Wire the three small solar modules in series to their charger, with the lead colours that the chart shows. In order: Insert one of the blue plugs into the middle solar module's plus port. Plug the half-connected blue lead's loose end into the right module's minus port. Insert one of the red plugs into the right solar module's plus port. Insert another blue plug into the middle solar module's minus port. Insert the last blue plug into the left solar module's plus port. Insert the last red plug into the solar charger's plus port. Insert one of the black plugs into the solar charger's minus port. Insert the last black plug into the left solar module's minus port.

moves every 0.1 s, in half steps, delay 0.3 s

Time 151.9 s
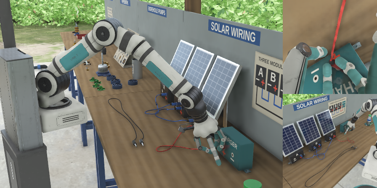C518 R570667583541591511587458524028t500475646i610464631m515515645r485514645l390464631e468550605

R462474493499506510500
R451464495494512519500t500497500m501501500r499500500
R432458505495522528500
R417456518495534532500
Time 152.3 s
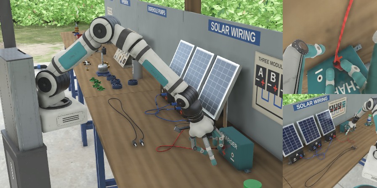C518 R567666582541591511588458524044t500472646i613463629m518525647r482526647l388463629e465547604

R408464537498544529500t500499500m501501500
R409476555499552523500
R411488567501556518500
R412494573503558514500
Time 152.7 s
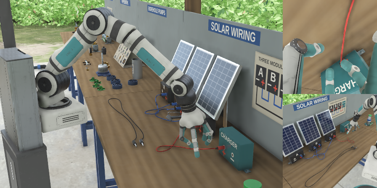C518 R555659582527596505595472513046t500469646i613463629m518525647r482525647l387463629e458539609

R414496577505558513500
R416496576506560511500
R418498575506560511500
R418498575508560510500
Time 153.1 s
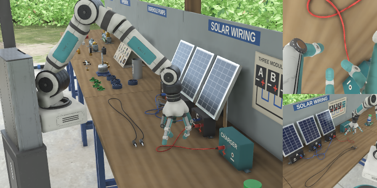C518 R533655595512599497595488471047t500468646i613463629m519526647r481525647l387463629e448530617

R418498575509562509500
R419498572511562508500
R424498565511558508500
R433498557510550506500
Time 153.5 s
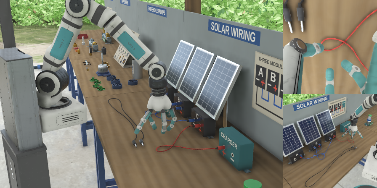C518 R518655609504600497577495437047t500468646i613463629m519526647r481525647l387463629e439524624

R451498543506538503500
R467498527505526502500
R484498513
R495498503503504501500
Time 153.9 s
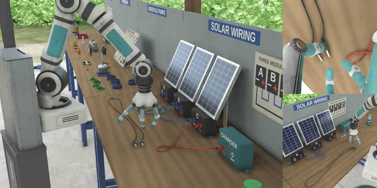C518 R500655626499600504539504408047t500468646i613463629m519526647r481525647l387463629e428520628

hold
hold
hold
hold
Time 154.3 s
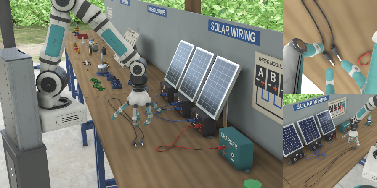C518 R495654630499600507528507404047t500468646i613463629m519526647r481525647l387463629e425519628

R501500497
R501502497
hold
hold
R500498500
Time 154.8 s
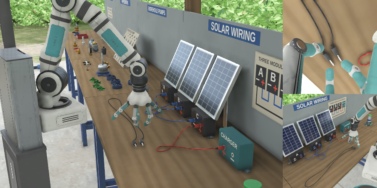C518 R495655629498600507528507404047t500468646i613463629m519526647r481525647l387463629e425519628

hold
R500506500
R498518501500504500500
R496534502500508500500
R497552504500512500500
R498564505500512500500m499499500r501499500
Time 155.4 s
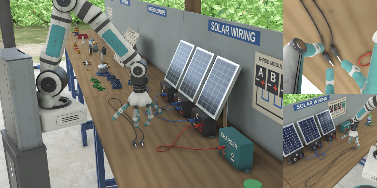C518 R496655629499600507528507404047t500468646i613463629m519526647r481525647l387463629e426519628

R497564504500510500500t500504499i499500501m498497499r503496499l502501502
R498552501500508500500t500501500i500500499m499499500r502498500l500501500
R497538499t500501500r501499500
R497522499t500502499i499500501m498498499r502498499l500500501
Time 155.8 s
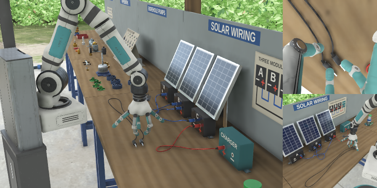C518 R495667631499600507520507402047t500468646i613463629m519525647r482525647l387463629e434522628

R497510499t500500501i502500498m499499500r501499500l499499500
R500504500t500504501i503499497m498496500r503496500
Rt500503501m498497501
R499502498t500505500m498497500r503497500
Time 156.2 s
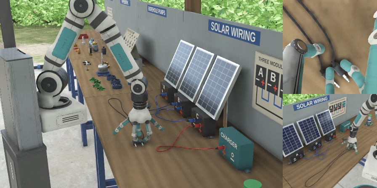C518 R495675631499600507517507402041t500471646i610464632m517524646r484523646l387464629e442526628

Rt500506500m497496500r502497500
Rt500502499m499499499r501499499
Rt500503498i501500499m498497499r502498499l500501500
R496502502t500505496i498501502m497496497r504496497l503501503
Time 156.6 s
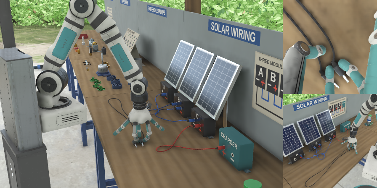C518 R495675631499600506517507402034t500475647i610464632m515521646r486519646l389464631e443526628

Rt500501499i495502504m499499499r502499499l506502505
R498498501t500501500m498499499r502499499
R499490498t500499501i497501503m498500500
R499478498i496501503l503501502
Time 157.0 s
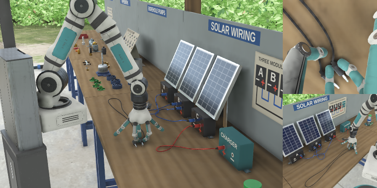C518 R495675631499600507517507402027t500480644i609465633m514518645r487517645l391465633e443526628

R499464498i495501503l504501502
R499450498i497501502r502499500l504501503
R497450499i498501502l504501503
R497458499i497501502l504501503
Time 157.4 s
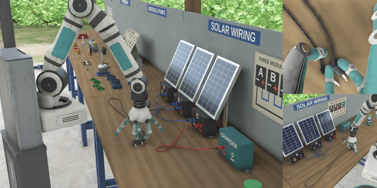C518 R495672631499600507517507402027t500479645i604466637m515518645r487517645l396466637e441525628

R497474499t500501500i498501501m498499500l502501501
R500488500i501500499
Ri500500499
Ri498500501m497499499r502499499l501500500
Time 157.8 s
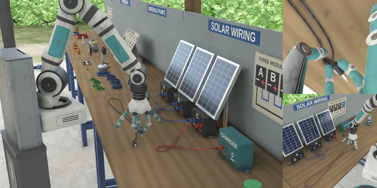C518 R495663631499600507517507402027t500479645i600468640m515518646r487516646l401468640e433521628

Rt500501500m497498499
Rr503499499
R502498492500496500500
R510498481500488500500
